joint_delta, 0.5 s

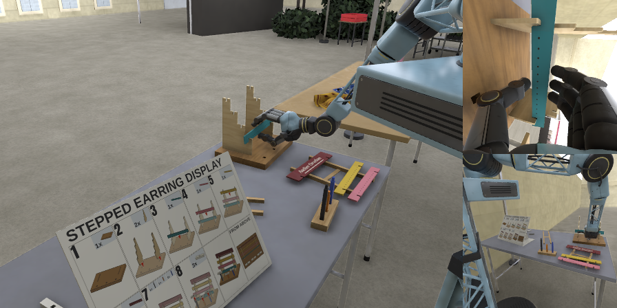R joints 36 92 29 80 -74 -44 -1, 905 -20 102, 79 55 -28, 23 16 96, 36, tips 0 -30 176, 30 29 178, 0 29 178, -30 29 178. Torso joints 794. Base. Camera -296 690 662, 81 -39 -44, -43 -90 1

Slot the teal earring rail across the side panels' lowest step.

R479384506576544748532501t500499500i500500501m500500500r500500500 T497 B500500500
